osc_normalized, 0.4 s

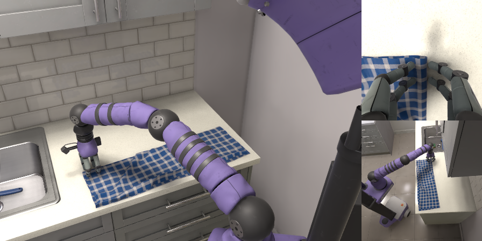R 634 -346 927, 0 0 -100, 58 -82 0, 26, tips 18 -21 147, 18 21 147, -18 21 147, -18 -21 147. Camera 168 629 1860, 10 -82 -57, -99 -12 0

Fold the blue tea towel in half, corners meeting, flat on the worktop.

[-0.006, 0.012, 0.009, 0.000, 0.000, 0.000, 0.68, 0.000, 0.017, -0.001, 0.000, -0.014, 0.000, 0.000, -0.015, 0.000, 0.000, 0.015, 0.000]
